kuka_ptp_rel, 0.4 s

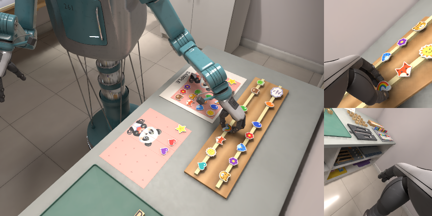R joints 27 10 -29 122 1 -104 31, 457 -121 171, 0 0 -100, 100 0 0, 96, tips 15 -12 123, 21 106 124, 4 106 125. L joints -8 26 43 96 5 -73 40, 274 658 35, 0 0 -100, -27 -96 0, 20, tips 15 -25 124, 22 -61 125, 3 -60 125. Torso joints 359. Base. Camera 915 604 781, -65 -22 -73, -32 95 0

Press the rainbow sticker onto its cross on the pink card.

R: PTP_REL {A1 0.02, A2 -0.01, A3 0.01, A4 -0.07, A5 0.02, A6 0.04, A7 -0.01}
L: PTP_REL {A1 2.75, A2 0.09, A3 -2.77, A4 5.97, A5 -1.98, A6 -7.59, A7 1.43}
L: GRIP(5.5)
